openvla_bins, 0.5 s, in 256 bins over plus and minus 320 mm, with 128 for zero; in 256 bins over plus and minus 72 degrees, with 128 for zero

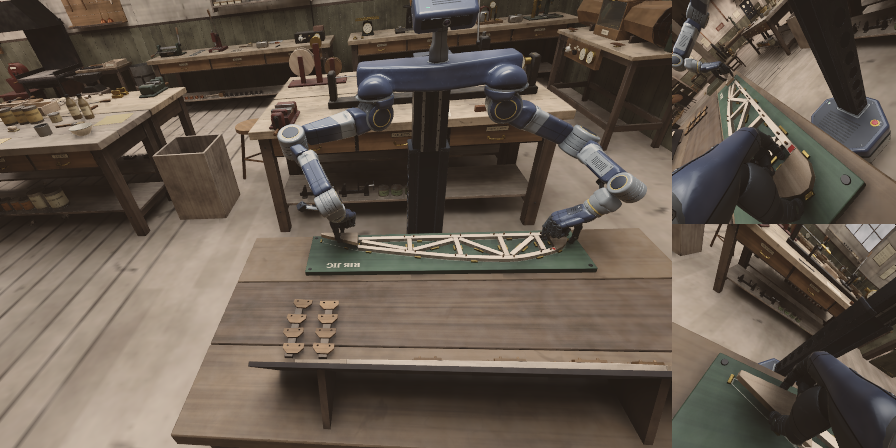R 16 39 1238, 10 81 58, 27 -59 76, 18, tips 15 24 124, 15 68 125, 7 45 62, -10 42 56, -22 42 51. L 712 45 1138, 10 81 58, 94 12 -33, 38, tips 15 -10 124, 15 -83 125, 6 -44 73, -10 -41 63, -22 -40 56. Base. Camera 807, -10 -81 -58

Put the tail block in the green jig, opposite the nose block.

128 128 128 128 128 128 7 128 128 128 128 128 128 128 128 128 128 128 128 128 128 128 126 113 117 128 128 128 100 128 128 128 128 128 128 128 128 128 128 128 129 128 128 129 128 128 128
